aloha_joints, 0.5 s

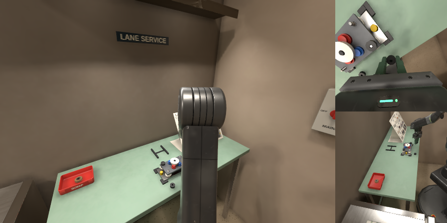R joints -14 29 91 0 59 -2, 515 45 56, 0 0 -100, 27 -96 0, 25. Torso joints 344. Base. Camera -79 27 606, 90 27 -35, 29 -96 0
[-0.242, 0.507, 1.594, -0.004, 1.038, -0.034, 0.23, 0.344, 0.000, 0.000, 0.000]

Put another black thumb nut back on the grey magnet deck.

[-0.326, 0.533, 1.393, -0.001, 1.211, -0.641, 0.00, 0.344, 0.000, 0.000, 0.000]
